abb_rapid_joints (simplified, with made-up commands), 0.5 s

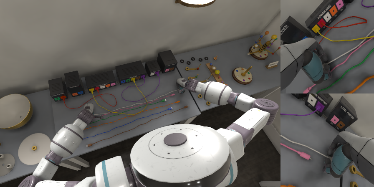R joints 53 75 -68 105 35 -44 54, 594 -496 1, -7 -10 -99, 100 -6 -7, 5, tips 24 40 133, 27 76 135, 8 55 93. L joints 39 54 -48 115 24 -66 44, 594 266 1, -5 12 -99, -99 14 6, 4, tips 24 -40 134, 27 -76 135, 9 -54 92. Torso joints 519. Base. Camera 52 148 1269, 42 -21 -88, -33 -94 7
T_ROB_R: MoveAbsJ [53.4,75.3,-68.0,104.7,35.3,-43.8,53.6], v10, fine, tool0;
T_ROB_R: g_MoveTo 5.1;
T_ROB_R: Set_thumb [24.2,39.7,133.0];
T_ROB_R: Set_index [26.5,76.0,134.6];
T_ROB_R: Set_middle [8.2,54.6,93.0];
T_ROB_L: MoveAbsJ [38.9,53.9,-48.0,114.7,23.9,-65.6,44.0], v10, fine, tool0;
T_ROB_L: g_MoveTo 4.5;
T_ROB_L: Set_thumb [24.2,-40.0,133.6];
T_ROB_L: Set_index [27.0,-75.9,134.9];
T_ROB_L: Set_middle [8.8,-53.9,92.4];
Set_torso [519.3];
Set_base [0.0,0.0,0.0];

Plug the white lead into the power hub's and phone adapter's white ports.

T_ROB_R: MoveAbsJ [53.4,75.2,-68.0,104.6,35.3,-43.8,53.5], v10, fine, tool0;
T_ROB_R: g_MoveTo 0.0;
T_ROB_R: Set_thumb [24.2,44.7,133.0];
T_ROB_R: Set_index [26.6,71.9,135.3];
T_ROB_R: Set_middle [8.1,54.8,93.2];
T_ROB_L: MoveAbsJ [38.9,53.7,-48.0,114.4,23.8,-65.5,44.0], v10, fine, tool0;
T_ROB_L: g_MoveTo 0.0;
T_ROB_L: Set_thumb [24.2,-45.0,133.6];
T_ROB_L: Set_index [26.6,-72.4,135.3];
T_ROB_L: Set_middle [8.8,-53.8,92.2];
Set_base [-0.1,0.0,0.0];
